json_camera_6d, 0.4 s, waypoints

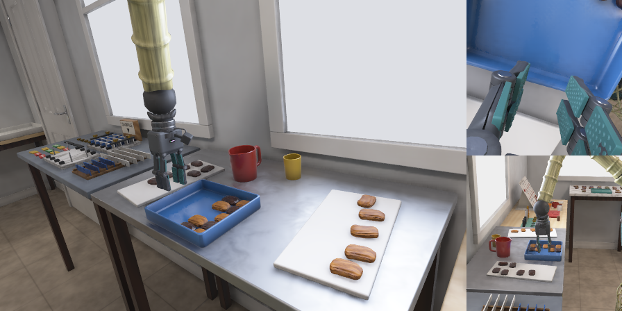R -176 71 838, 8 96 27, -66 25 -71, 44. Base. Camera 391, -12 -94 -32
{"arm": {"position": [-0.176, 0.071, 0.838], "rotation": [0.748, 0.124, -0.652, -0.659, 0.253, -0.708], "gripper": 0.044}, "base": [0.000, 0.000, 0.000]}

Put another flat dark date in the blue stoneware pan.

{"arm": {"position": [-0.261, 0.047, 0.971], "rotation": [0.762, 0.127, -0.635, -0.639, 0.308, -0.705], "gripper": 0.044}, "base": [0.000, 0.000, 0.000]}
